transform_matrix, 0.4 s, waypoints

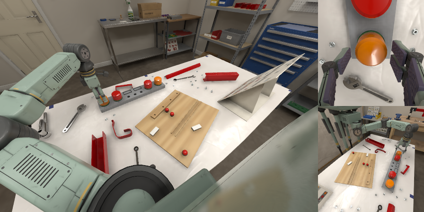R 791 37 83, -1 0 -100, -100 -5 1, 69. Base. Head -29 48. Camera 225 -38 506, 59 -32 -74, -48 -88 0
matrix: 0.054 -0.999 -0.006 0.791 -0.999 -0.054 0.002 0.037 -0.002 0.006 -1.000 0.083; gripper: 0.069
base: 0.000 0.000 0.000
head: -0.504 0.834

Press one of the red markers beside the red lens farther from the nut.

matrix: 0.053 -0.999 -0.005 0.791 -0.999 -0.054 0.005 0.038 -0.005 0.005 -1.000 0.110
base: -0.001 0.000 0.000
head: -0.502 0.833
